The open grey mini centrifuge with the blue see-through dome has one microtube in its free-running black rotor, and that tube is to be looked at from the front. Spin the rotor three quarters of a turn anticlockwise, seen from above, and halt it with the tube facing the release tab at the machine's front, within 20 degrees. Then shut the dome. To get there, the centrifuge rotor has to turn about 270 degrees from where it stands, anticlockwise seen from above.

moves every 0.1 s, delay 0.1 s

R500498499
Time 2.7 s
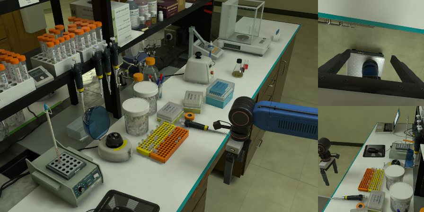C533 R571721473500600500551500586128

R500495499
R500489499500500500497
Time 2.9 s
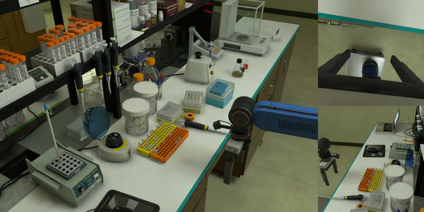C533 R571720473500600500551500586128

R499477499
R495465499501500500488
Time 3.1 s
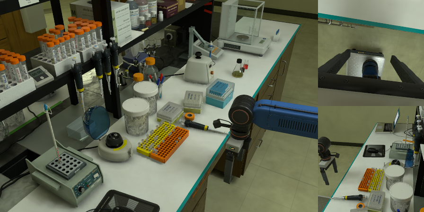C533 R571718473500600500551500586127

R487453500502502501500
R477445501503504503488
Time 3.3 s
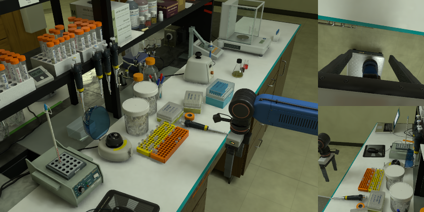C533 R570710473500600501551500586116

R466444503504505505500
R456448504506506506490
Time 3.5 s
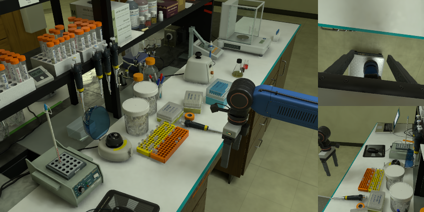C533 R565699473497600503554499584104

R446457505507507506500
R440464505507508507496
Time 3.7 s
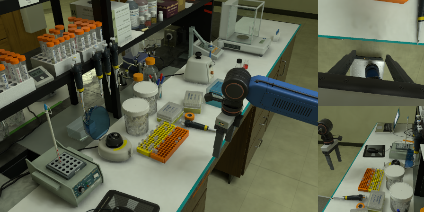C533 R555689474493599507558498582094

R435472506507509507500
R433478506508509508500
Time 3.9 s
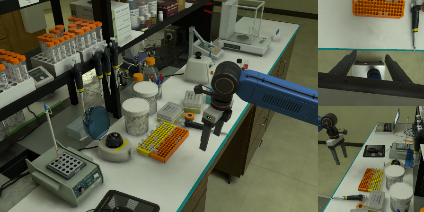C533 R540681476488598514564497577090

R430484507508509508500
R430488507508509509500
